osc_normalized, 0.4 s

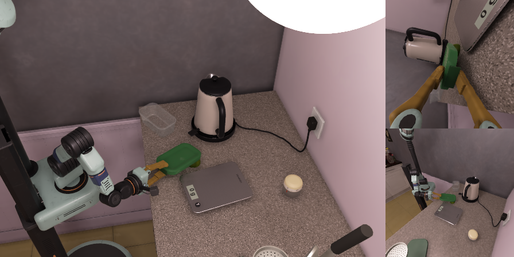R 334 -176 55, 95 21 -24, -24 -4 -97, 23. Camera -62 -942 1080, 41 59 -70, 82 -57 0

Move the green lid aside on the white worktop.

[-0.081, 0.028, 0.002, 0.000, 0.000, 0.012, 0.73]
